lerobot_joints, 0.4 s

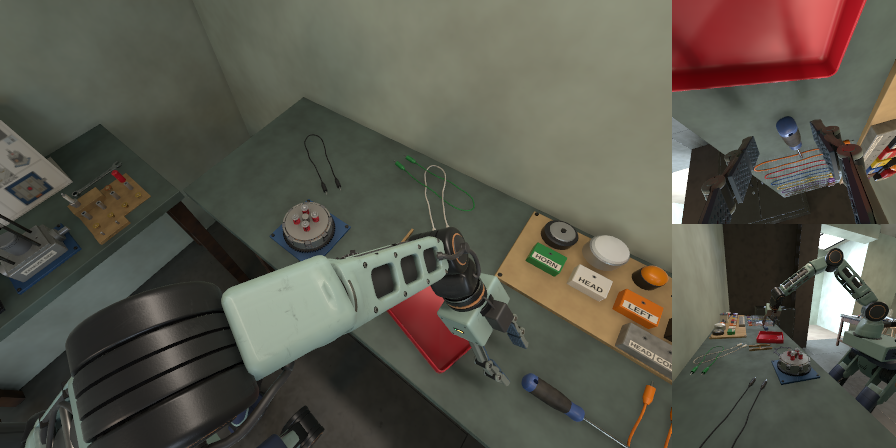R joints 36 41 19 91 -69 52 -68, 551 -390 77, 6 -65 -76, 100 4 4, 65. Torso joints 301. Base. Camera 316 -253 689, 35 41 -84, 66 -75 -9
{"j1.pos": 35.7, "j2.pos": 41.4, "j3.pos": 19.2, "j4.pos": 90.5, "j5.pos": -69.2, "j6.pos": 52.0, "j7.pos": -67.5, "grip.pos": 47, "t1.pos": 301.0, "forward.pos": 0.0, "left.pos": 0.0, "turn_left.pos": 0.0}

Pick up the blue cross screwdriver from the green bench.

{"j1.pos": 35.7, "j2.pos": 45.4, "j3.pos": 15.2, "j4.pos": 87.4, "j5.pos": -75.6, "j6.pos": 49.1, "j7.pos": -69.0, "grip.pos": 47, "t1.pos": 301.1, "forward.pos": 0.0, "left.pos": 0.0, "turn_left.pos": 0.0}
